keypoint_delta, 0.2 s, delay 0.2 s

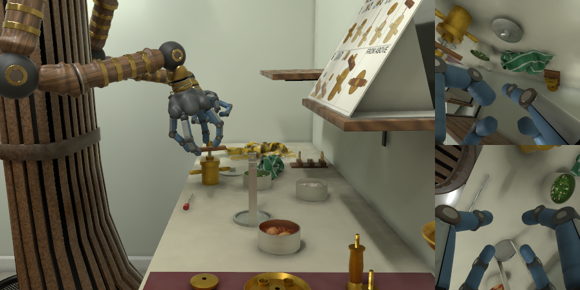R -56 240 1231, 27 95 15, 93 -22 -29, 70, tips 0 -45 179, 44 0 179, 0 45 179, -45 0 179. L 2 240 1681, 51 63 -59, -16 74 65, 15, tips 0 0 178, 34 0 132, 0 -34 132, -34 0 132. Camera 1209, 0 19 98, 100 2 0

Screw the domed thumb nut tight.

done
